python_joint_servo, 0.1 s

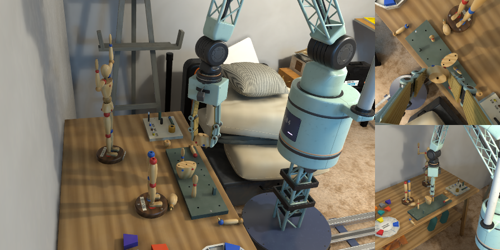R joints -12 37 129 1 15 -33, 597 121 208, -2 0 -100, 69 -73 -1, 66. Torso joints 229. Camera 1000 1130 889, -27 -82 -50, -96 28 7
arm.servo_j([-0.207, 0.641, 2.251, 0.018, 0.264, -0.568])
arm.gripper.move(0.066)
torso.move(0.229)

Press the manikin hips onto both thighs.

arm.servo_j([-0.214, 0.611, 2.244, 0.016, 0.274, -0.715])
arm.gripper.move(0.056)
